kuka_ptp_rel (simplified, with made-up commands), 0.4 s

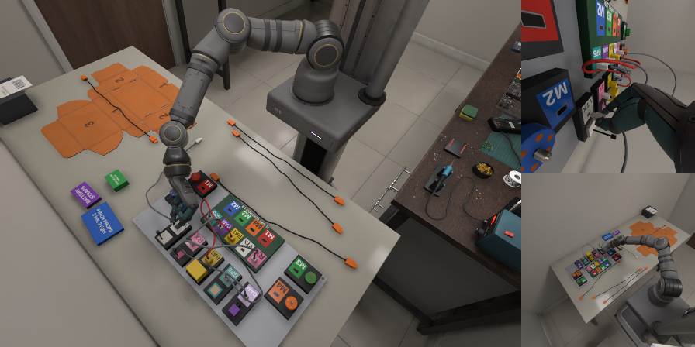R joints 47 77 58 78 5 26 -146, 650 25 52, 72 7 -69, -7 100 4, 2, tips 14 28 105, 13 49 106, 6 38 53. Torso joints 578. Base. Camera 747 357 696, -45 -36 -82, -67 74 5

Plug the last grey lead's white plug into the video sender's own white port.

PTP_REL {A1 0.25, A2 1.36, A3 0.38, A4 -0.34, A5 -0.07, A6 -0.17, A7 -0.84}
GRIP(0.0)
